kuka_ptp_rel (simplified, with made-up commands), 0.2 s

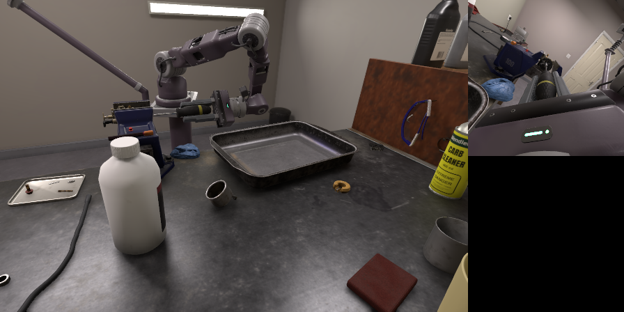R joints -52 67 37 129 -35 103 -16, 286 67 1005, 35 -94 0, -61 -23 76, 35. Camera 1059 171 1256, -89 6 -46, 5 100 3

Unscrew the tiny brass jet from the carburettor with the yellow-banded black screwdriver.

PTP_REL {A1 -0.46, A2 -0.19, A3 -0.24, A4 -0.41, A5 0.17, A6 -0.07, A7 -2.99}
GRIP(24.6)
